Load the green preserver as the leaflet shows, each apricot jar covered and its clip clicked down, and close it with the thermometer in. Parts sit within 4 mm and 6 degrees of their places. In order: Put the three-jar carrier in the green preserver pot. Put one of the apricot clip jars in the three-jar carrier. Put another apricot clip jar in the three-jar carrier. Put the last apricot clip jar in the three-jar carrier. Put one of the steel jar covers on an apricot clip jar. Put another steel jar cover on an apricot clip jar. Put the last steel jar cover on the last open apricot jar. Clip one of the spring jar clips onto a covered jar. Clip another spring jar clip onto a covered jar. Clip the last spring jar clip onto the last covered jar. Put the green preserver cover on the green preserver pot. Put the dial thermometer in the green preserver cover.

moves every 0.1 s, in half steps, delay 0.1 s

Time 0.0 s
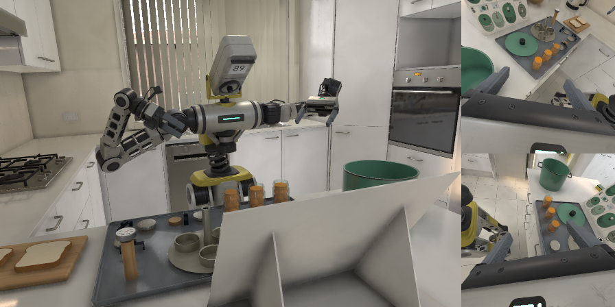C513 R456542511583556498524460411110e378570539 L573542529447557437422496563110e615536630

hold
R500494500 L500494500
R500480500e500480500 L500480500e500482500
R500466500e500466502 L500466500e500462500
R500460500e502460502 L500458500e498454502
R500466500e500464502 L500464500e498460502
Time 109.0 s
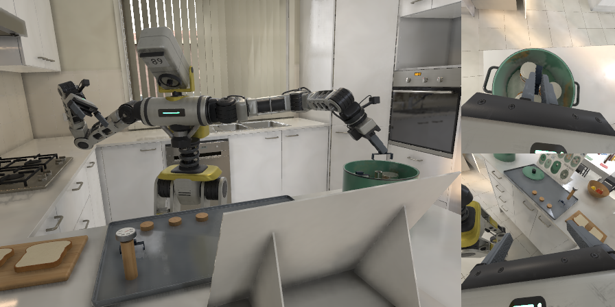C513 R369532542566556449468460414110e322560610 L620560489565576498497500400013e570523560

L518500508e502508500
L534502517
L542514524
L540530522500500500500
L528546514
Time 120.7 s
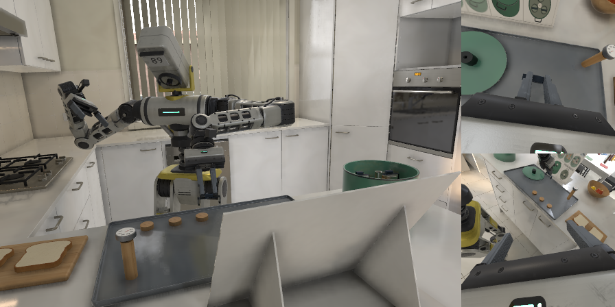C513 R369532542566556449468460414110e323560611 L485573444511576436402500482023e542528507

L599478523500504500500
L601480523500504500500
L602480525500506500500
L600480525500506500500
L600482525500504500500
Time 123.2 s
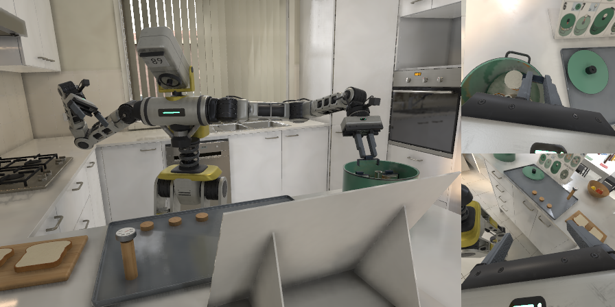C513 R369532542566556449468460414110e323560611 L601560472499577436400500502023e570535570

L545500498498502500500
L561506499
L565514498
L549534499
L527554500
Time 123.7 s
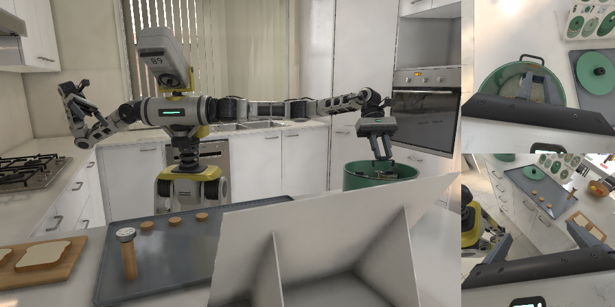C513 R369532542566556449468460414110e323560611 L614562472498576435400499503023e570533563

L513562501
L504558501e498514502
L500546500
L500534500
L500528502
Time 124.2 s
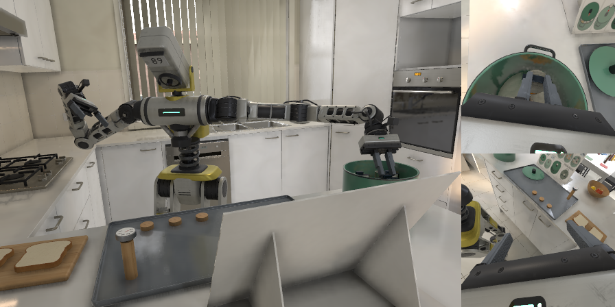C513 R369532542566556449468460414110e323560611 L616576472498576435400500502023e570535562

L500524500
L500524500
L500532502502500500500
L500532502
hold
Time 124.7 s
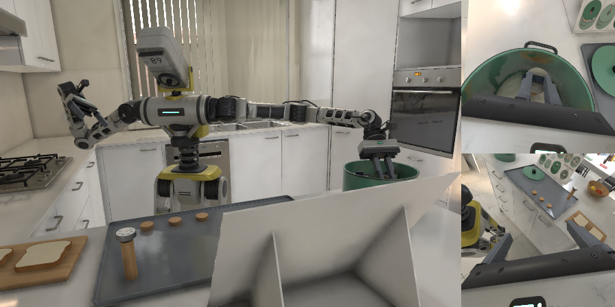C513 R368533542566555449467460414110e323560611 L616579472499574433400501502023e570536562

hold
L500520502
L500508502
L500498502
L500488500
L500486500
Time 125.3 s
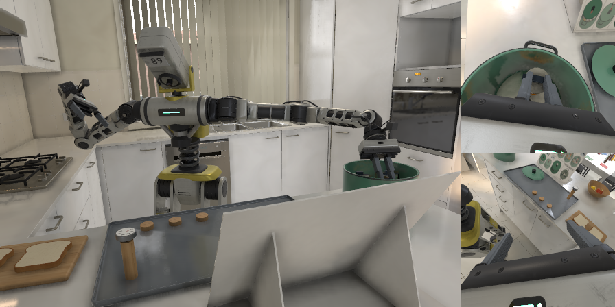C513 R369533542566556449468460414110e323560611 L616579472499576435400500502023e570535562

hold
hold
hold
L498504502
L498508502500500500515
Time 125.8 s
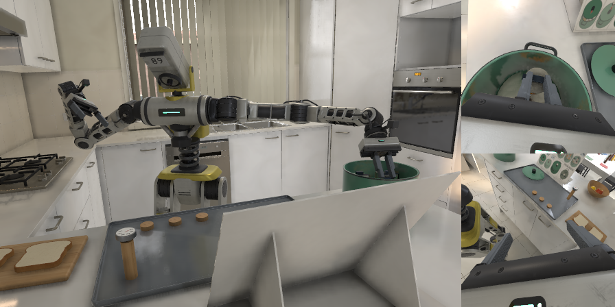C513 R369532542566556449468460414110e323560611 L617578472499576435400500502023e570535562

L498506502
L498502502
hold
L500498500
L500478500
L494458499
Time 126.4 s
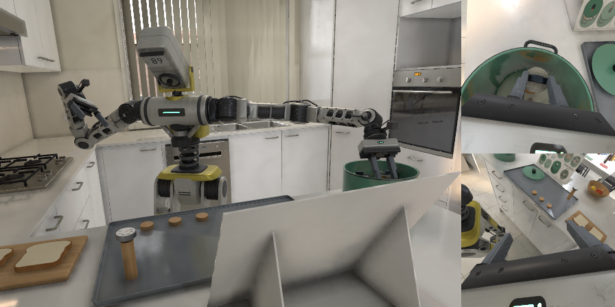C513 R369532542566556449468460414110e323560611 L616579472499576435400500502038e570535562

L468446493500498500500
L442446488500494500500e501502531
L418460481498492500500e500508535
L403478476496492501500
L394492474496492501500
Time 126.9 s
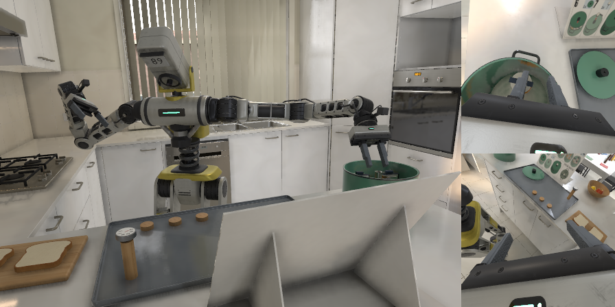C513 R369533542566556449468460414110e323560611 L605567470501576435400500499038e570535568

L392496477496490501532
L392500477496490501500e500494508
L392506477496490501500e501496494
L394514474498490500500e501498485
L394520476498490500500
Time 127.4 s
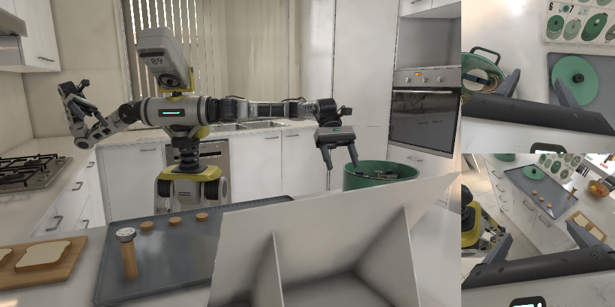C513 R369533542566556449468460414110e322560611 L577566464507574433401501490070e570533572

L396526476496490501500
L399534477496490501500
L399536477496490501500
L401540479498490500500
L412546481498492500500
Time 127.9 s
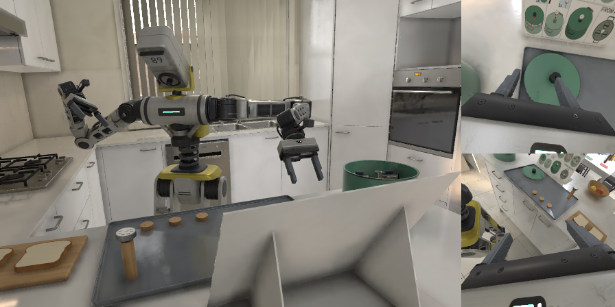C513 R369533542566556449468460414110e323560611 L550573457514572432402501481070e570531561

L427550483498492500500
L455550490
L479546496
L496528501
L500510500
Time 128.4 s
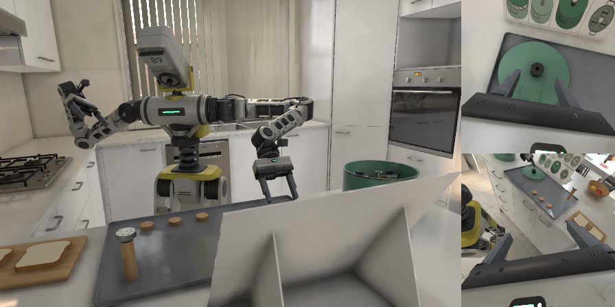C513 R369532542566556449468460414110e323560611 L533586454518571432403501475070e567530546

hold
hold
L504512489
L507524478
L508534472498500502500
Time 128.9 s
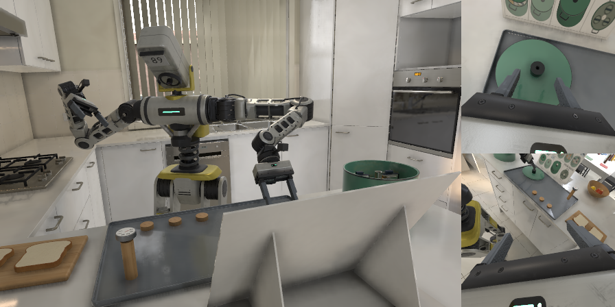C513 R369532542566556449468460414110e323560611 L534589452518571432403500476070e567530545

L510538469
L510538469500498500500
L508534470
L506530472
L505526478
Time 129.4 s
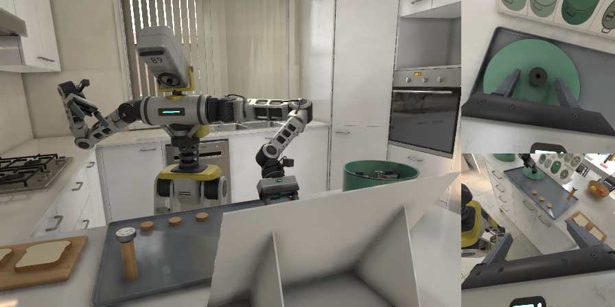C513 R369532542566556449468460414110e323560611 L536598444518571432403500474070e564531537

L504514489
L501504496
hold
L500500500500500500460
L500500500500500500460
L500500500500500500460
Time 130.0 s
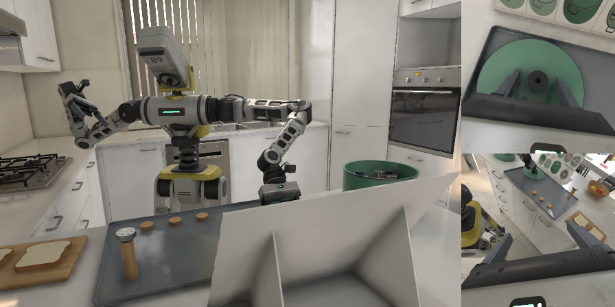C513 R369532542566556449468460414110e323560611 L537601442518571432403500475068e563531534

L500500500500500500463
hold
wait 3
L500500500500500500524
hold
hold
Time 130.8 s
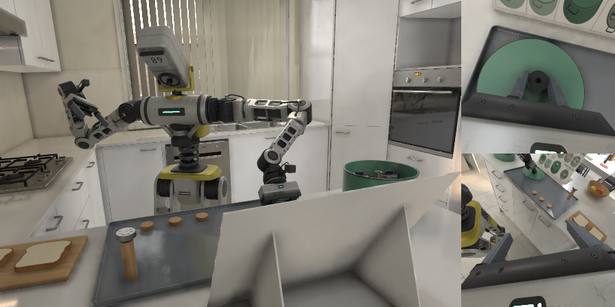C513 R369532542566556449468460414110e323560611 L537601442518571432403500475052e563531534

hold
L499488504
L498470509
L503446516
L514428526500502500500
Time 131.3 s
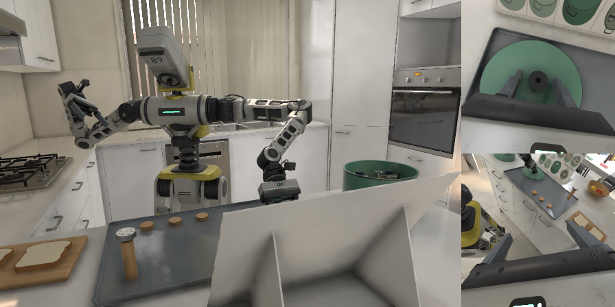C513 R369532542566556449468460414110e323560611 L537598443518571432403500475061e564531536

L532422536
L553430544502504500500e521504586
L570442548502506502500e518512592
L580452548502506502500e512516590
L585458549502506502500e506508585
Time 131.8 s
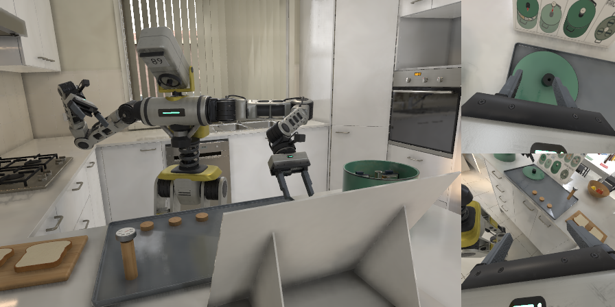C513 R369533542566556449468460414110e322561611 L547580453516571432403500477061e569531555

L587462550504506499500e501508580
L589466552504506499500
L591470550502506500500
L591474552502506500478
L591478552504506499500
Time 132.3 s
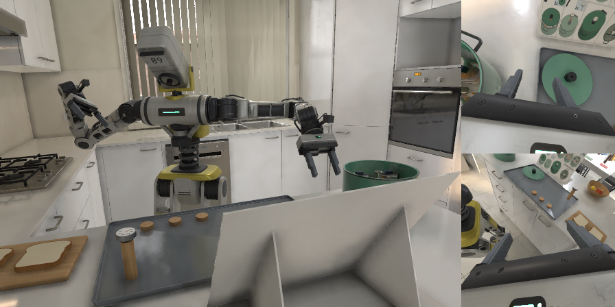C513 R369532542566556449468460414110e323560611 L570570466511573433402499483061e569533575

L592484554504506499500e493508534
L592488554502506500500e493516526
L594492553502506500500
L594496553504506499500
L589502552504506499500
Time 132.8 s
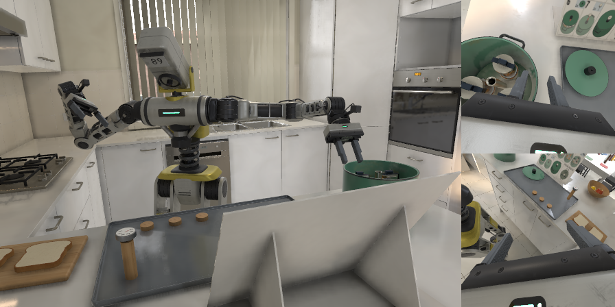C513 R369532542566556449468460414110e322560611 L595566480507575434401499488039e567536584

L585502549502506500500
L573502541502504500500
L554500531502504500500e503508485
L533500519502502500500e502506489
L514500509
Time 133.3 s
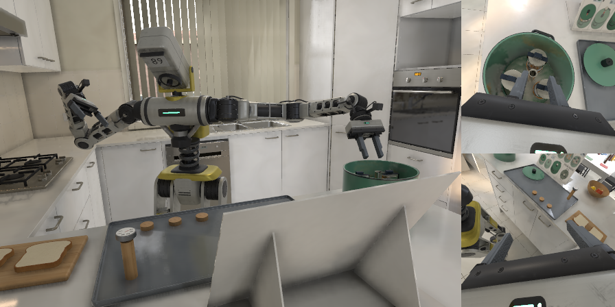C513 R369532542566556449468460414110e322560611 L615566492504576435400499493039e568537583

hold
L500500500
hold
L500508492
L499522478
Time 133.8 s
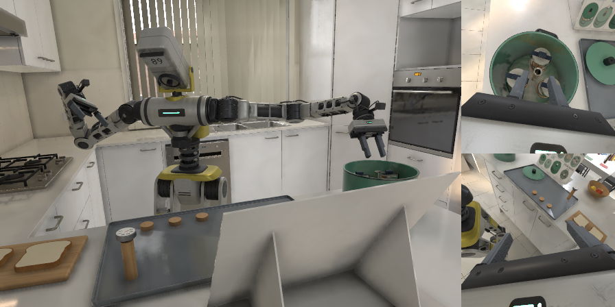C513 R369532542566556449468460414110e322560611 L617566493504576436400500493039e568537582

L499534467
L499542467502500498500
L501542475
L500540484
L500530492
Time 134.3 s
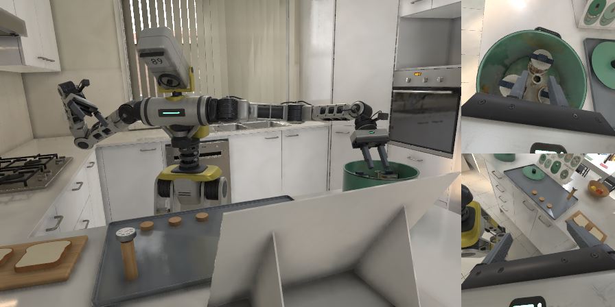C513 R369532542566556449468460414110e322560611 L617575486505577436400501493039e569537577

hold
L500502500
hold
L500500500500500500460
hold
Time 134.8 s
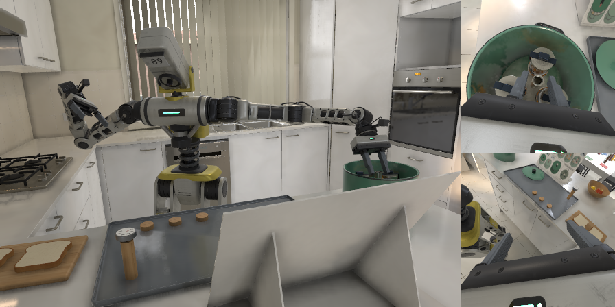C513 R369532542566556449468460414110e322560611 L617578485505577436400501493039e569538576

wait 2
L500498500
L502492502
hold
L502496502
L500500502
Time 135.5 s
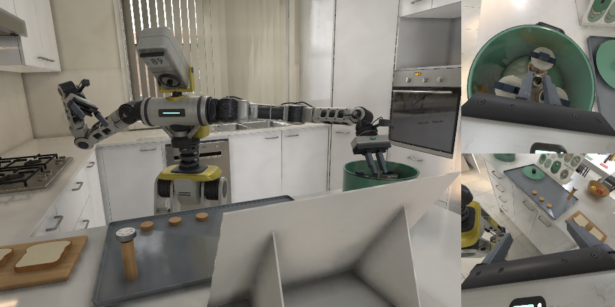C513 R369532542566556449468460414110e322560611 L617578485505577437400500493021e569538576

hold
hold
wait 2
L500500502500500500518
hold
hold
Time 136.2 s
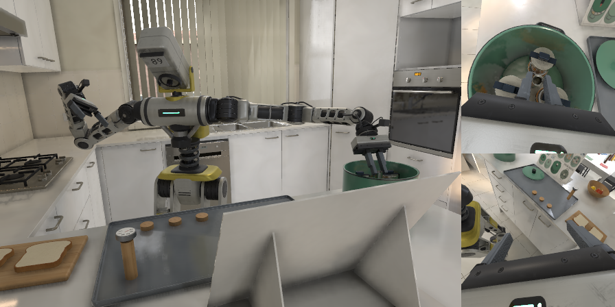C513 R369532542566556449468460414110e322560611 L617578486505577436400500493038e569538576

hold
L500490498
L500470498
L489452498500498500500e499498504
L471440496e499494513
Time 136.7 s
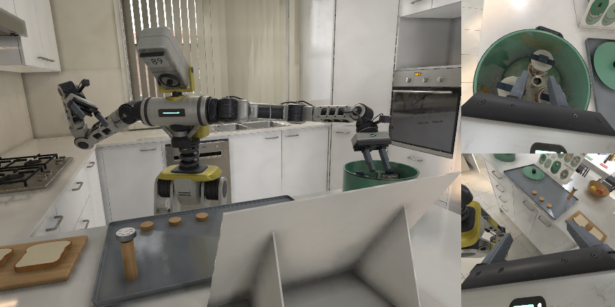C513 R369532542566556449468460414110e322560611 L617574486505577436400500493039e569537576

L445450494498496500500
L420476489498496498500
L405494486496496499500
L399500485496494501500e491498535
L398502484498494500500e493502524
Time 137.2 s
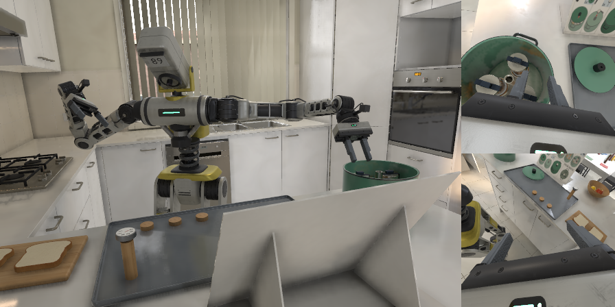C513 R369532542566556449468460414110e323560611 L598566483508575435401501489039e567535584

L400506481498496500500
L401510477496496501500
L402516474497494503500
L403520468498494502530e508496472
L406526463498494500500e511498457
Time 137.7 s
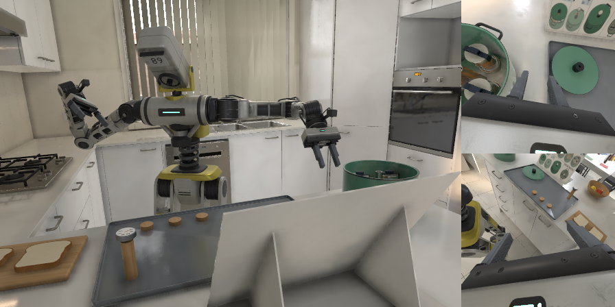C513 R369532542566556449468460414110e323560611 L572569477511574434401500484042e567533587

L411528458496494501500e512502450
L417534457496494501500
L420538452496494501500
L423546449498494500500
L427544448498494500500
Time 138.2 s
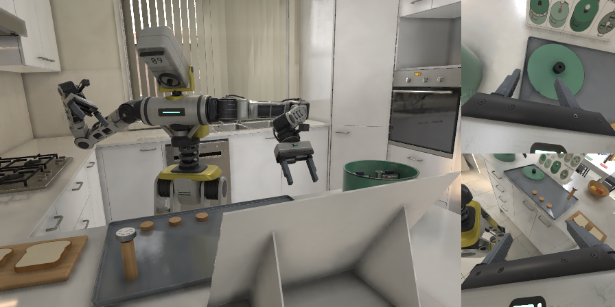C513 R369532542566556449468460414110e323560611 L549578466515572432402500478069e570533571

L434540451498496498500
L446534459498496500500
L458526468498496500500
L473516481
L488506492
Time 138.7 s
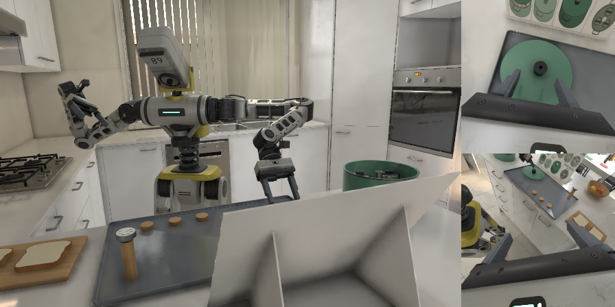C513 R369532542566556449468460414110e323560611 L534587455518571432403500474069e568531548

hold
hold
L500500500
L501506494
L505518485
L507530474
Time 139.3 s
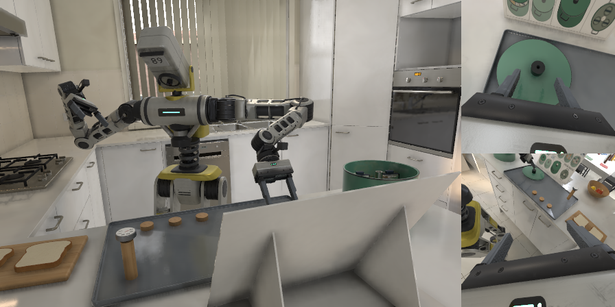C513 R369532542566556449468460414110e323560611 L534588454518571431403500474069e567530546

L507538468500502500500
L507538468
L510536469
L508532472
L507528476
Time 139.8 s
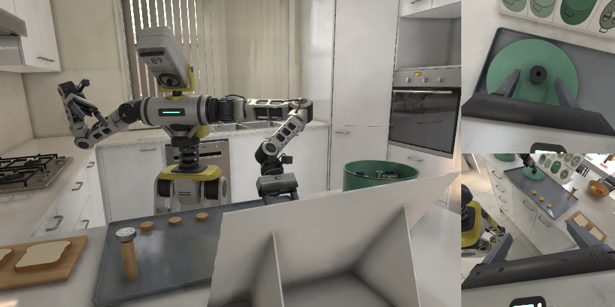C513 R369532542566556449468460414110e323560611 L536597446518571431403500475069e565531538

L504520483
hold
L500502498
hold
L500500500500500502460
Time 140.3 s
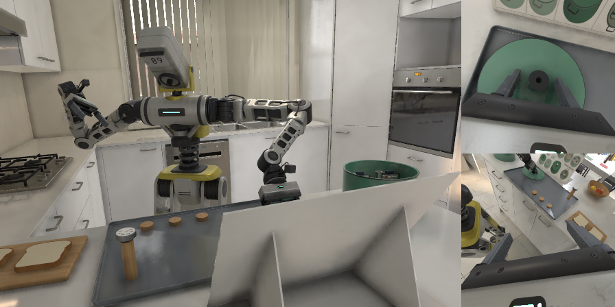C513 R369532542566556449468460414110e323560611 L537601442518571431403500475069e563531534

L500500500500500502460
L500498500500500500460
L500498500500500500490
L500498500500500500490
L500498500500500500490
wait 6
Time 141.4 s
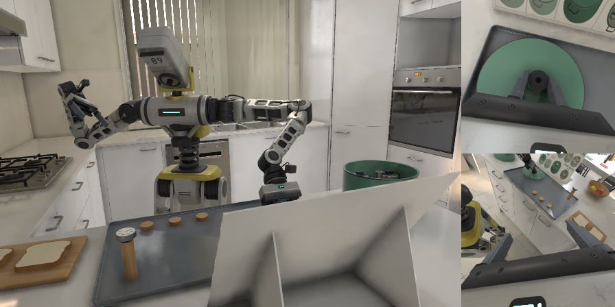C513 R369532542566556449468460414110e323560611 L537601442517571432403500475037e563531534

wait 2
L500476500
L500452502
L507426505500498498500
L517410511498494498500
L533406517498486500500
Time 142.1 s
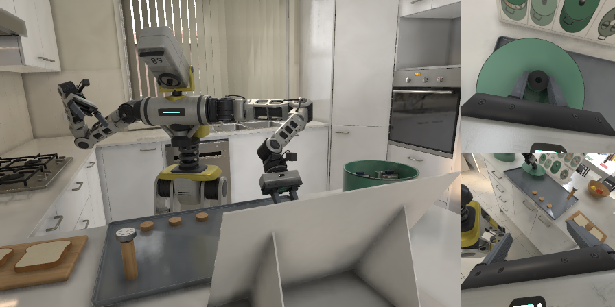C513 R369532542566556449468460414110e323560611 L538590443518571432403500474037e565530537

L551410526500480500500
L567420534500474500500
L577430540500470500500
L586442547500468498500e508512545
L591450550498466498500e506518544
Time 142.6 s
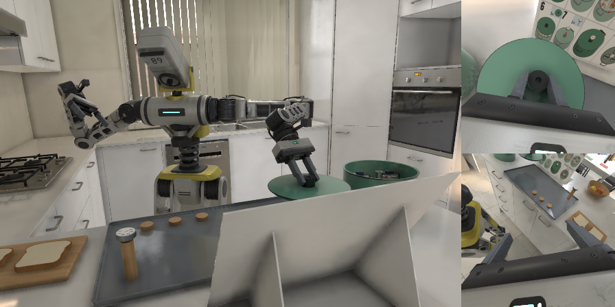C513 R369532542566556449468460414110e323560611 L554569451532571438411500454037e568530549

L595460551498464500500
L598468552500464500500
L598480554500464498500
L598486556500466498500
L592494554500468498500
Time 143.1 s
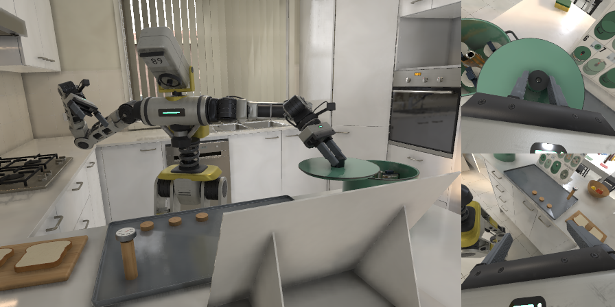C513 R369532542566556449468460414110e323560611 L579561465551571451430500428037e570533560

L585498549500470500500e500514527
L566500539500476500500
L547498529500484500500
L523496513500492498500
L507496505
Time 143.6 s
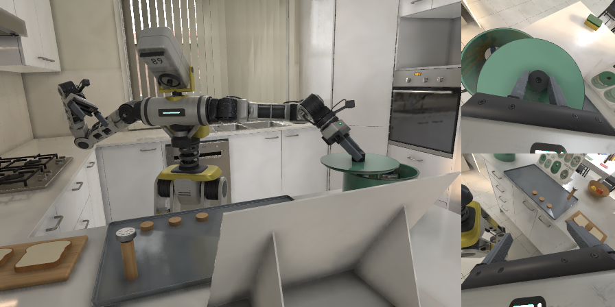C513 R369532542566556449468460414110e322560611 L598561475560571463447500415037e570536566

hold
hold
hold
L514498507
L532498515
L547498527
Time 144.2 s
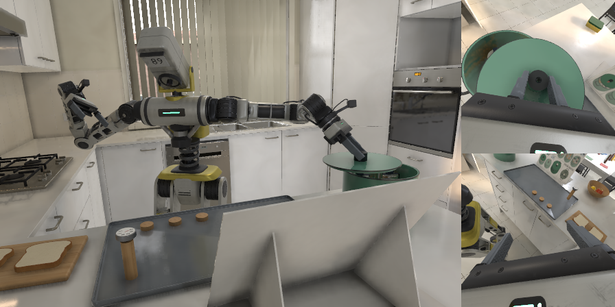C513 R369532542566556449468460414110e322560611 L600561476560571463448500415037e570536567

L554498529
L558498530
L558500530
L551508528e497512515
L540520522500498500500
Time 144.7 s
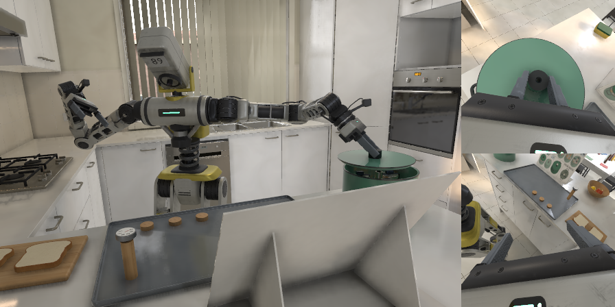C513 R369532542566556449468460414110e322560611 L615561484560571463448500415037e569537573

L521530512
L505534505
L498530500
L498524500
L498512500
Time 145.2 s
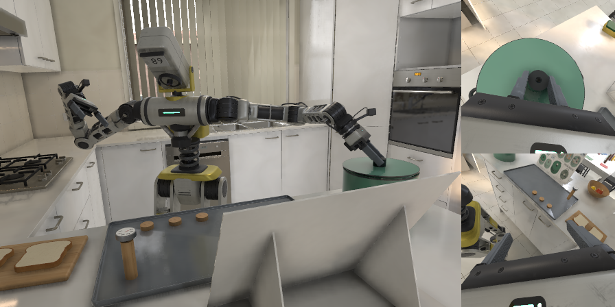C513 R369532542566556449468460414110e323560611 L619570486560571463448500414037e569538576

hold
hold
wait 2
L500500500500500500518
hold
hold
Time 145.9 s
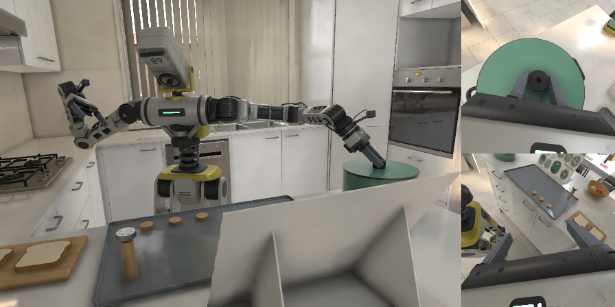C513 R369532542566556449468460414110e323560611 L619571486560571463448500414054e569539576

hold
L500498500
L493482504
L481462506500502500500
L455454500500504498500
L431456486500508498500e500502500
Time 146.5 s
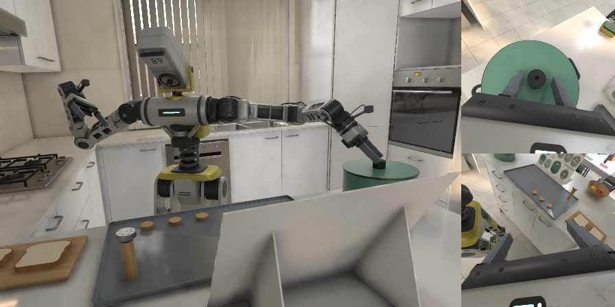C513 R369532542566556449468460414110e323560611 L616565487560571462447499415055e569538577

L412474472500512500500e501502487
L401494460500514500500e504498479
L396504455500516498500e504492472
L396506455500516498500e504488464
L396504455500516500500e505488458
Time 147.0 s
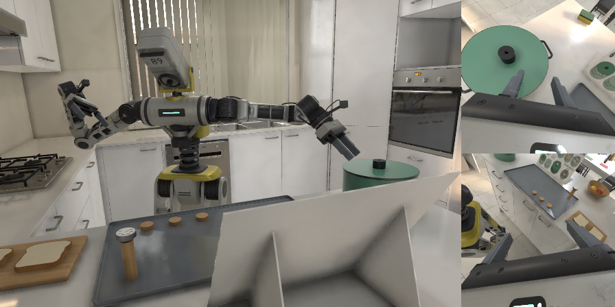C513 R369532542566556449468460414110e322560611 L591561478556569455438500422055e569538574

L396506455500516500500
L396504455498514500500
L396504455498516500500
L398504455500516500500
L396504455500516500500
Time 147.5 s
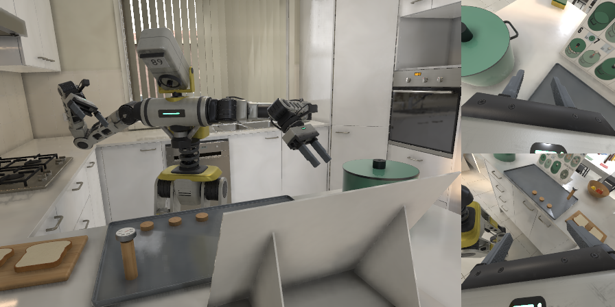C513 R369532542566556449468460414110e322560610 L563562466550569447427500431055e570534560

L396506455500516498500
L396504455498516498500
L396504455498516500500e472476418
L396504455500516500516e465474418
L396504455500516500500e459474417
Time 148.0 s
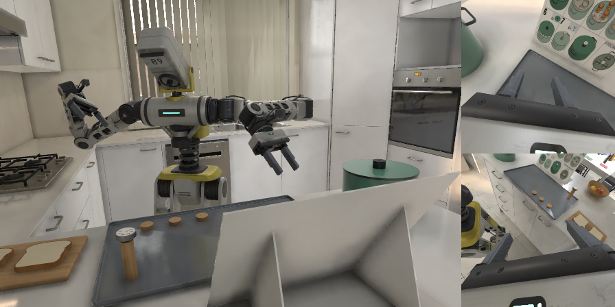C513 R369532542566556449468460414110e322560611 L535564454542568440418500443056e565528539

L396504457498516500500
L396502457498516498500
L394504458498516498500
L394504456498516500500
L396504455498516500500e434488435
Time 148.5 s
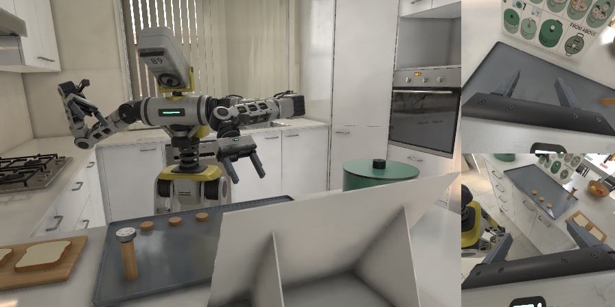C513 R369532542566556449468460414110e323560611 L507565443534566433411500455071e552523518

L396504457498516500500e429486440
L394504458498516500500
L394504458500516500500
L394502456500516500500
L396504457498516498500
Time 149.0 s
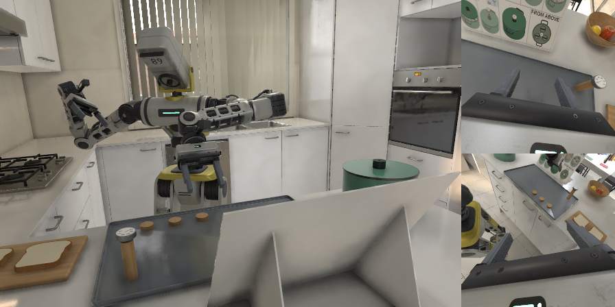C513 R369532542566556449468460414110e322560611 L479566431524566429405500468071e533521502

L394504458498516498500
L394504458498516500500
L396504457498516500500e415504478
L403502460498516500500e417500484
L410502463498516500500
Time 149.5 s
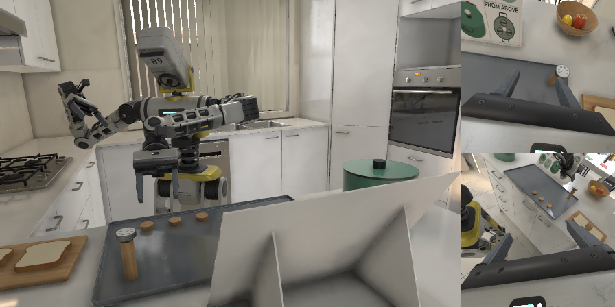C513 R369532542566556449468460414110e322560611 L451567419514565425402500481071e510523493

L428504471498512500500
L448502479498508500500
L475500489
L493500495
hold
